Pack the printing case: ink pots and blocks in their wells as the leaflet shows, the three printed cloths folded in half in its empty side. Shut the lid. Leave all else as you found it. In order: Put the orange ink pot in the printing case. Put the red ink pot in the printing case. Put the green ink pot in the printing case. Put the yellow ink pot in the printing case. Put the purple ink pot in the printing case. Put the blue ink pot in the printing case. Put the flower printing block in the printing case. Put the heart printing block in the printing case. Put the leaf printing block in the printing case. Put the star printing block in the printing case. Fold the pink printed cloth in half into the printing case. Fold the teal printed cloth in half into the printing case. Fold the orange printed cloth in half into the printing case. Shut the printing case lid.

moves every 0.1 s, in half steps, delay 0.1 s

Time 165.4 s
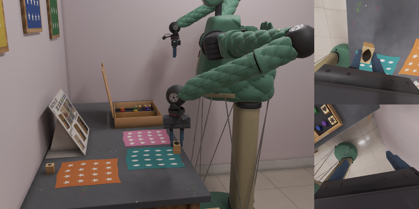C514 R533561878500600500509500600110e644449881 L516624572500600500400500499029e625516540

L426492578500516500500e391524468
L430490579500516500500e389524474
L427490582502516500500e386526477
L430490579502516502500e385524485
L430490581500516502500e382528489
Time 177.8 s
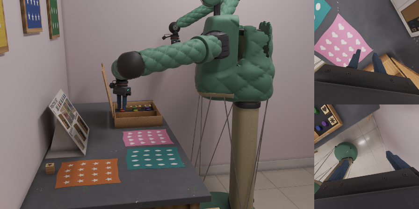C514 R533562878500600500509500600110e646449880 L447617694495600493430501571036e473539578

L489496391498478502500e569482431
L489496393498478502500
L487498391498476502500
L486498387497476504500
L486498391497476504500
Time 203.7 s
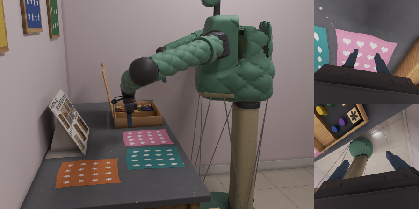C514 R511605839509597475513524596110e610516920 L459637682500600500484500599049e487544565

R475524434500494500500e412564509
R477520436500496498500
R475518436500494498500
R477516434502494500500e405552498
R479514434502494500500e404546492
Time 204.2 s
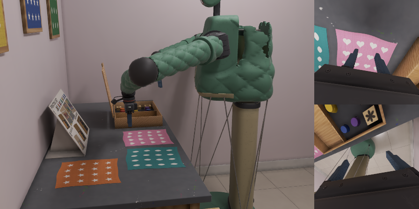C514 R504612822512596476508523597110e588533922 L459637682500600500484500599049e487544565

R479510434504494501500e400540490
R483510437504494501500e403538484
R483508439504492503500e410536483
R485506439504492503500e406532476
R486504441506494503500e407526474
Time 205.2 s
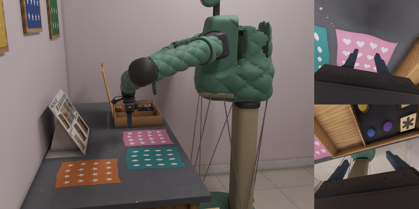C514 R494617789510599487495514599110e540547912 L459637682500600500484500599049e487544565

R494500457505494505500e428504465
R494500459505496505500e430498466
R496498461505496505500e436500466
R497498465505496505500e442500467
R498496469505496505500e446494468
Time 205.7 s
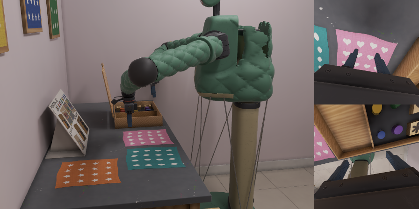C514 R492617778506600493490508599110e522548904 L459637682500600500484500599049e487544565

R498496473505496505500e452496469
R499498476505496505500e457498474
R501500478504496503500e461496474
R499496480504496503500e465496477
R498496484503498505500e472498482
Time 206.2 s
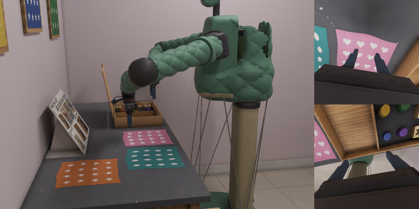C514 R491617771503600498486503599110e510547896 L459637682500600500484500599049e487544565

R502498488e480496485
R501498490502498502500e482496487
R501496492502498502500e485498490
R503498494e489496492
R502498498e495498495
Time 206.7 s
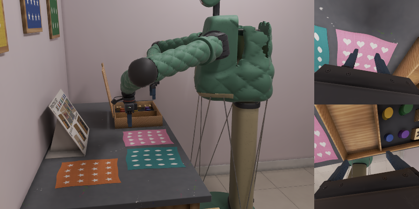C514 R491617768500600500485500599110e504545892 L459637682500600500484500599049e487544565

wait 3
R502498500
hold
R502498498
hold
hold
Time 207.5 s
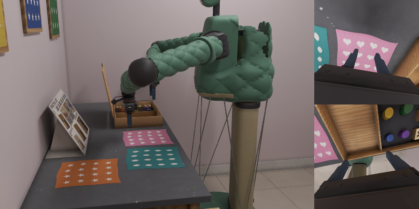C514 R491617767500600500485500599110e503545891 L459637682500600500484500599049e487544565

R502496500
hold
R502498498500500500495
R504502486 L502498500
R506504471500500500486 L502500500
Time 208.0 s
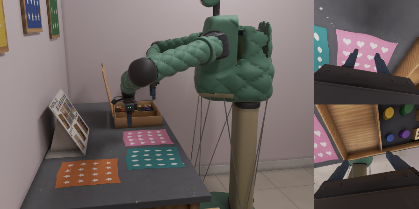C514 R491617767500600500485500599105e503545891 L459637682500600500484500599049e487544565

R509506455
R511508439500500502486 L502502500
R513512421 L502502500
R517516408500498500484e421530404 L502504500500500502500
R518520402 L502504500
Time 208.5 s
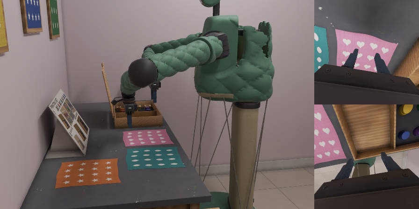C514 R493620750500600500484500599071e489551877 L459638682500600500484500599049e487544565

R518520406500500502488 L502504500
R520524406 L502504502
R522526406 L503504505
R519530408500500500500e456538397 L504504503
R519532412500500500496 L502504502
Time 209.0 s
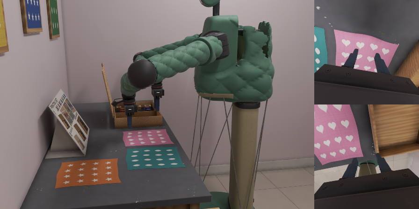C514 R498627723500600501484499599054e471563848 L459640682500600500484500599049e487546566

R521536410 L502506502
R521540412 L502508502500500500497
R521540414e487542409 L502510502
R520542418498500500496e492538414 L503512505
R516548432 L503518505
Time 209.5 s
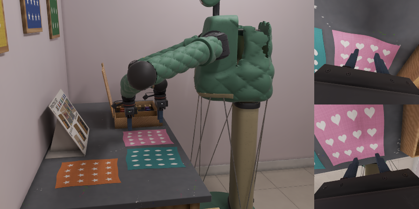C514 R503638699500600501484499599046e464574819 L459643682500600500484500599046e486547566

R513552451 L502524502
R508550473 L502534502
R504546488 L504540503
R502536498 L502536502
R502524502500500502500 L502524502
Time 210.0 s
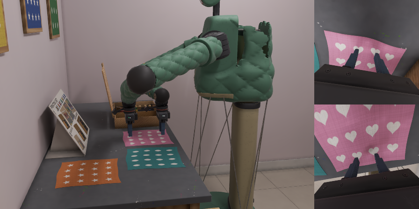C514 R505652689500600500484500599046e466584807 L459652682500600500484500599046e485551568

R502512502 L502512502
hold
hold
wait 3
L501496504
R502496502
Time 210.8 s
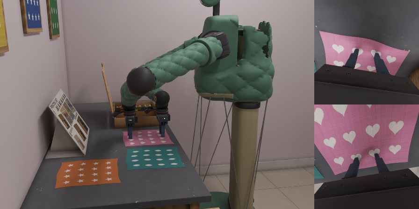C514 R505655689500600500484499599046e467586807 L459655682500600500484500599046e485553569

hold
hold
hold
R502500502 L502498502
R502502502 L502500502
R502504502 L502502502
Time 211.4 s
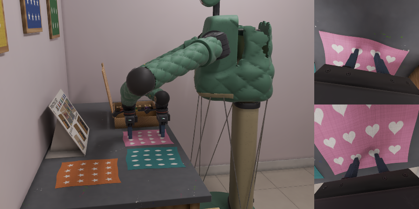C514 R505655689499600500484499599046e467586807 L459655683500600500484500599046e485553569

R502504500 L502504502
R502502500 L502504502
R504502503 L502502500
R504502503 L504502501
R502504502 L504502503
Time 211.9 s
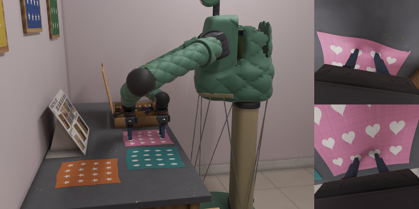C514 R505656689499600500484500599046e467587807 L459656683500600500484500599046e485554569

hold
R502504502500500500494 L504502501500500500494
R502502502
hold
hold
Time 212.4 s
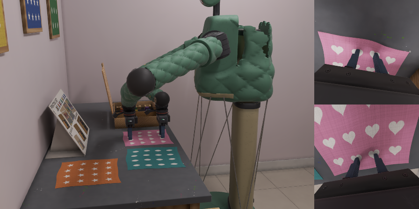C514 R505656689499600500484500599040e467587808 L459656683499600500484500599040e485554569

R502504502500500500494 L502502502500500500494
hold
R502502502502500500495 L502502502500500500495
hold
R502502502500500500494 L504502501500500500494
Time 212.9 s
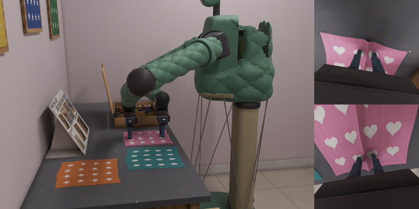C514 R505656689499600500484499599030e467587807 L459656683500600500484500599030e485554569

hold
R502502502500500500495 L504502503500500500495
hold
R504504503500500500495 L502502500500500500495
hold
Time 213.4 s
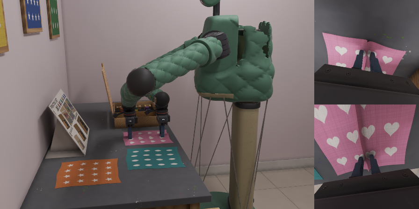C514 R505656689500600500484500599015e467587807 L459656683500600500485500599015e485554569

R502502502502500500495 L502502502500500500495
hold
R502502502500500500497 L504502501500500500496
hold
R502504502500500500495 L502502502500500500495
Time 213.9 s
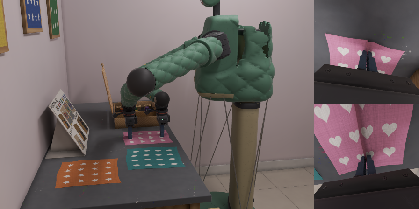C514 R505656689500600500484500599005e467587807 L459656683500600500485500599004e485554569

hold
R502502502
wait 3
R502504502
hold
hold
R501496504 L502494502
R501490504 L502486502
R501478504 L501476504
